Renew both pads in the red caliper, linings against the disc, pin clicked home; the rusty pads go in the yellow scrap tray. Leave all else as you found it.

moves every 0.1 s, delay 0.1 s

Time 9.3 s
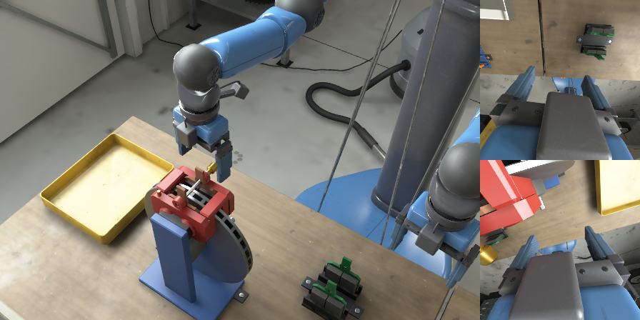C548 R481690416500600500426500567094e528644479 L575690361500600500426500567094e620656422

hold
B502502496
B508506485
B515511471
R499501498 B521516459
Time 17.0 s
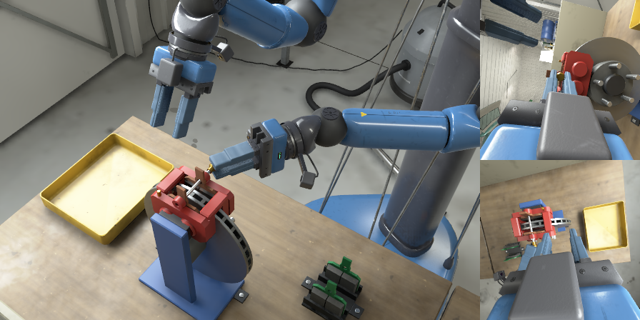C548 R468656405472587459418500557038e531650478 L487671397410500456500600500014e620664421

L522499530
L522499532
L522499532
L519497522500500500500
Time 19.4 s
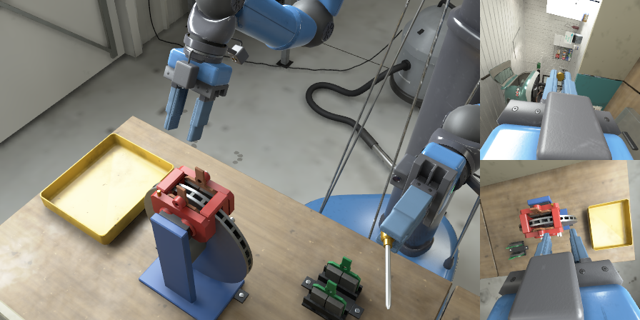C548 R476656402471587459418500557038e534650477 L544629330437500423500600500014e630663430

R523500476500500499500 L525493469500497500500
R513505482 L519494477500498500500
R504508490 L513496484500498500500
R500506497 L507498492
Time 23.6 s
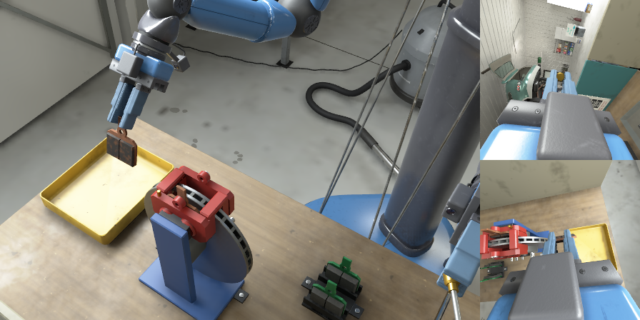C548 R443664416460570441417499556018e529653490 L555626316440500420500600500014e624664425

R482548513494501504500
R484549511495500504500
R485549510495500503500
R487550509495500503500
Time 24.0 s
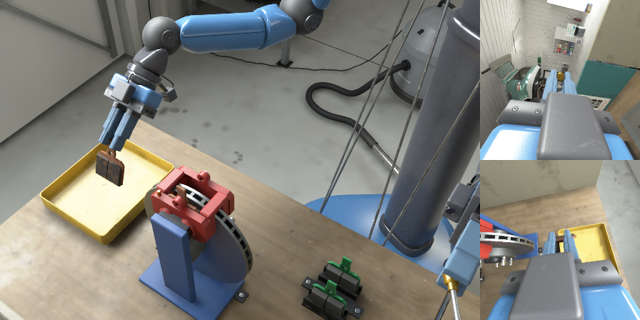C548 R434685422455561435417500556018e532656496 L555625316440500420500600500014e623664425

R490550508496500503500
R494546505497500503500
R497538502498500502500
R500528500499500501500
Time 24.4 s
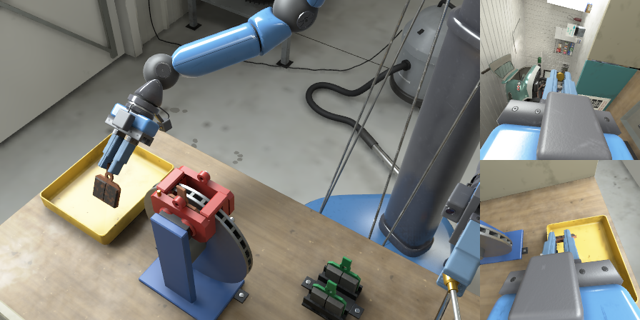C548 R429707425453555431418500557018e528654497 L555626316441500420500600500014e624664425

R501518499499500501500
R501509499
hold
hold
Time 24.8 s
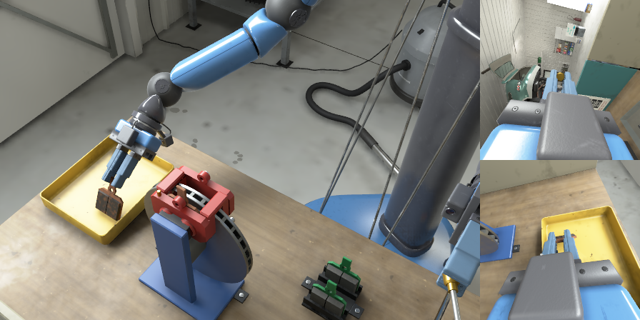C548 R429716425452553430418499557018e524652495 L555626316441500420500600500014e624664425

R501499500
hold
hold
R501499500
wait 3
R501499500500500500520
hold
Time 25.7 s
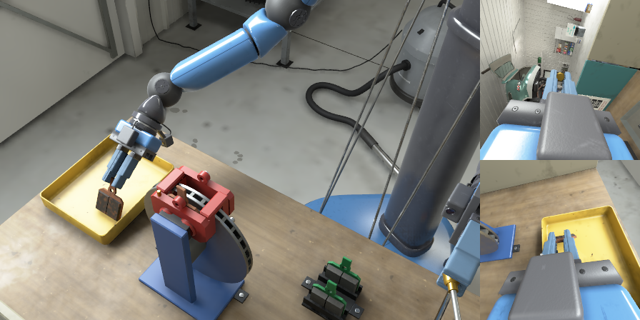C548 R429716425452553430418499557018e524652495 L555626316441500420500600500014e624664425

hold
hold
hold
hold
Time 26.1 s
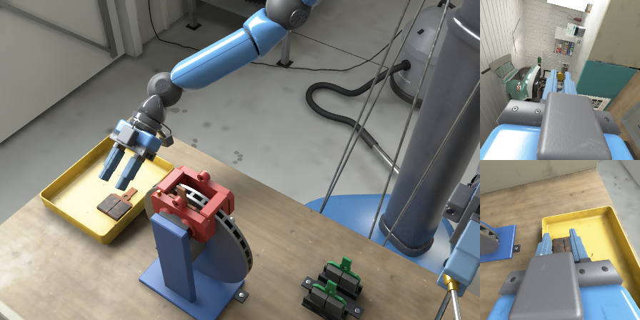C548 R430716425452553430418499557038e525652495 L555625316441500420500600500014e624664425

R501496502
R502490504
R506482504502500498500
R514477504504499497500
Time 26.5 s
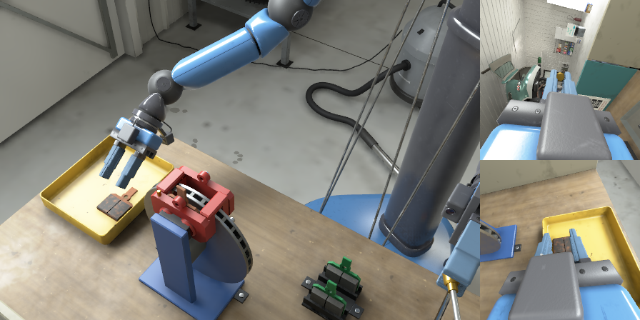C548 R430714426452553431418499557038e526654496 L555626316441500420500600500014e624664425

R526480500507499495500
R539489494511500492500
R547497489513501491500
R551503487514500490500
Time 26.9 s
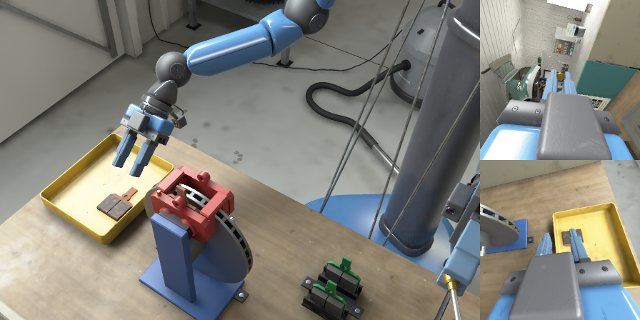C548 R441707426457565437417500556038e537658499 L555625316441500420500600500014e624664425

R551505485514500490500
R550505483513500491500
R550503480511500492500
R549501479509500493500
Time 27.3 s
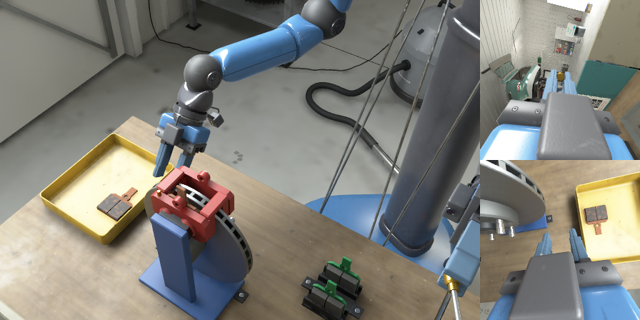C548 R463708419467582453418500557038e545660497 L555626316441500420500600500014e624664425

R548500477507499495500
R546498475505499496500
R546497474504500496500
R545495472503500497500
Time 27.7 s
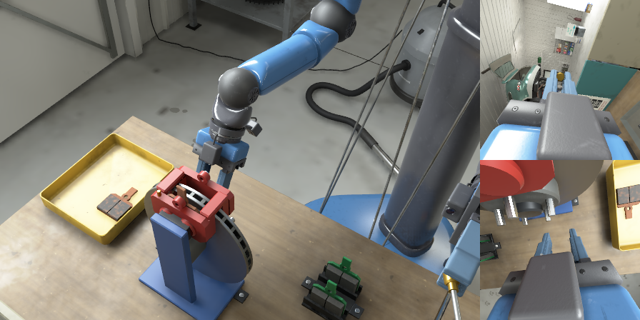C548 R485708409474589463418500557038e550660494 L555626316441500420500600500014e624664425

R543495472503500498500
R543494471502500498500
R543494471501499498500
R543493470
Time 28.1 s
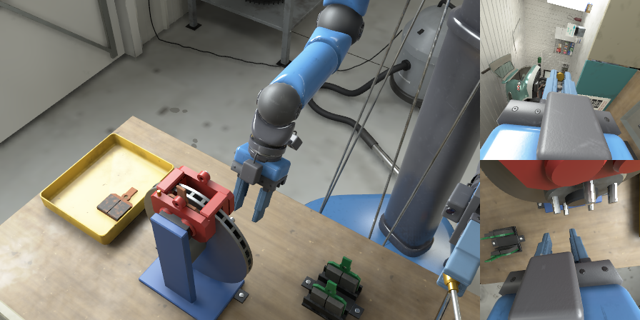C548 R504706397477591467418500557038e553659488 L555626316441500420500600500014e624664425

R542494470501500499500
R542494469
R541495469
R541496469501500499500
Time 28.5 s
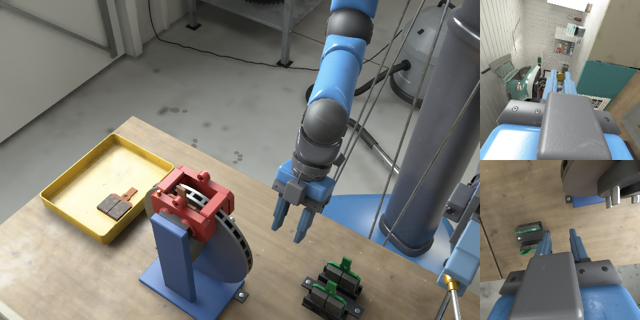C548 R523703383478592468418500557038e556657479 L555625316441500420500600500014e624664425

R538499471
R532503474502499498500
R522507480502499498500
R511510487502500498500
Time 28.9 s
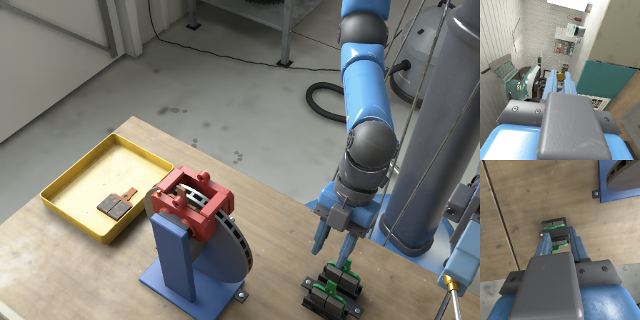C548 R539703370479593470418500557038e560651468 L555626316441500420500600500014e624664425

R503509495
R500504499
hold
hold
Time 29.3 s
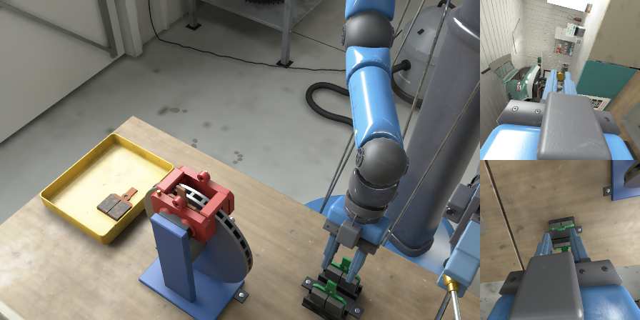C548 R542707367481594472418500557038e561649463 L555626316441500420500600500014e624664425

hold
hold
R498505498
R497512496
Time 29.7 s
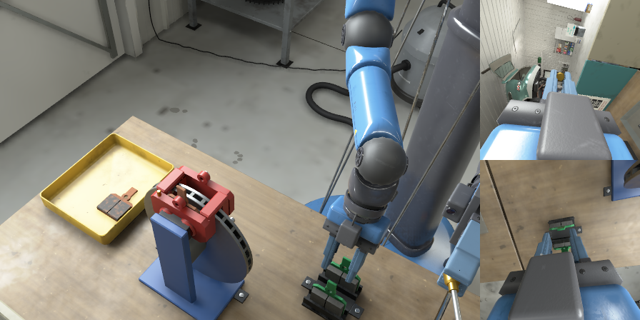C548 R542707367481594471418500557038e561649463 L555626316441500420500600500014e624664425

R495516495
R495518495
R496516496
R497512497501500500500
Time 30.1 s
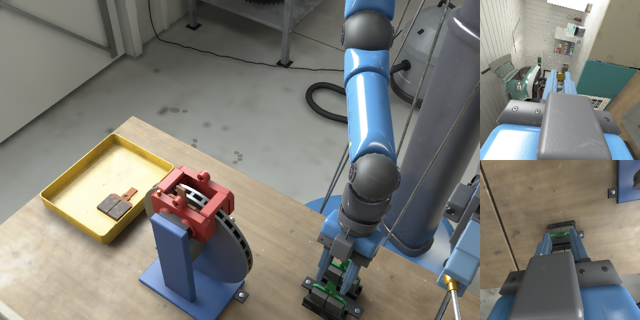C548 R540714364481594472418500557038e560646460 L555626316441500420500600500014e624664425

R498506499
hold
R500500500
R500500500500500500463
hold
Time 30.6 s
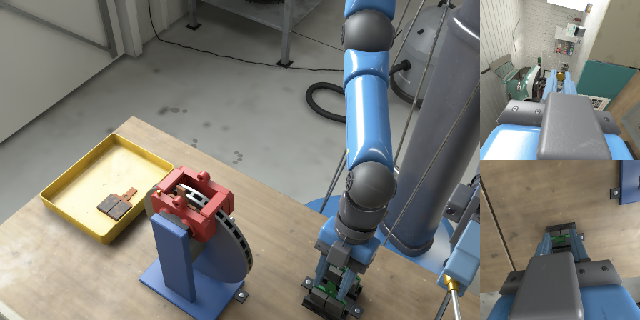C548 R539717364481594473418500557038e559645457 L555626316441500420500600500014e624664425

hold
hold
hold
hold
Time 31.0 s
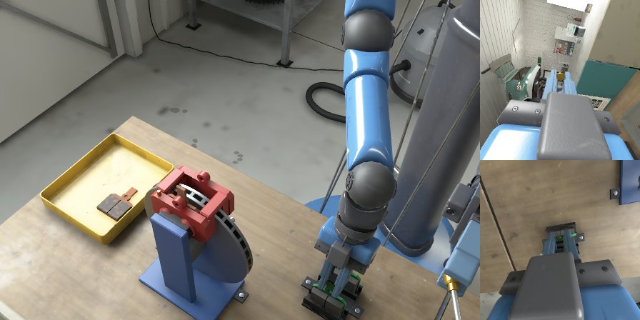C548 R539717364481594473418500557018e559645457 L555626316441500420500600500014e624664425

R500495500
R500488500
R499477500
R496465501499500500500
R491457502
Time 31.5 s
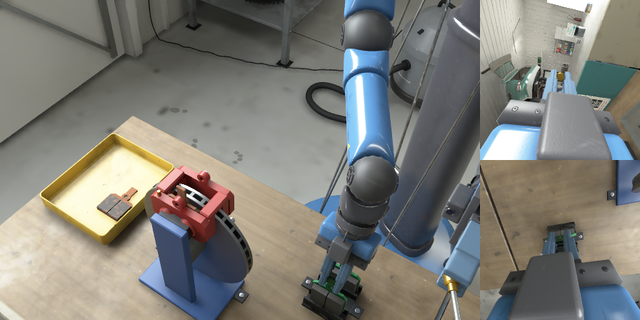C548 R539710364481594473418500557018e559646459 L555626316440500420500600500014e624664425

R484453504
R478452506499500500500
R474452506
R472453507499500501500
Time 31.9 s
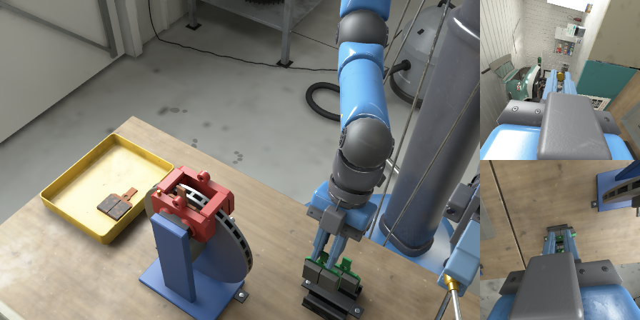C548 R533692365481594471418501557018e556647461 L555625316440500420500600500014e624664425

R472453507
R471454508
R470454509
R470456510499500501500
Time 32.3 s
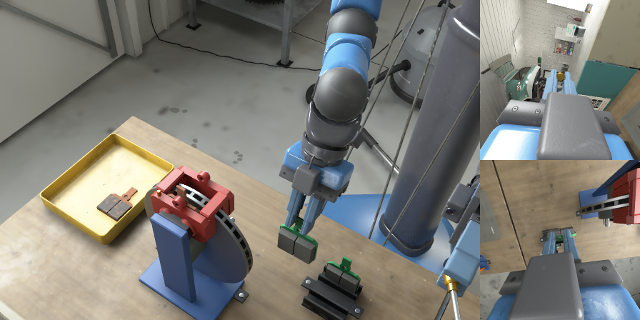C548 R520671369480594470418501557018e551644459 L555626316440500420500600500014e624664425

R468457510
R466460513
R463463515
R461472518
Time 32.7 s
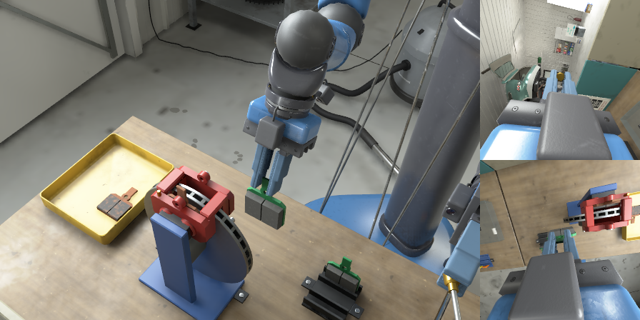C548 R504651374480593470417501556018e540638455 L555626316440500420500600500014e624664425

R460483522501500499500
R462493523
R465500522502500500500
R473505517
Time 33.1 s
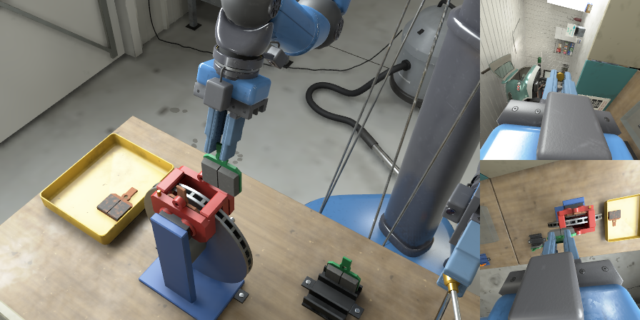C548 R489645383481594471417501556018e532636456 L555626316440500420500600500014e624664425

R483508511
R493507506
R499503502
hold
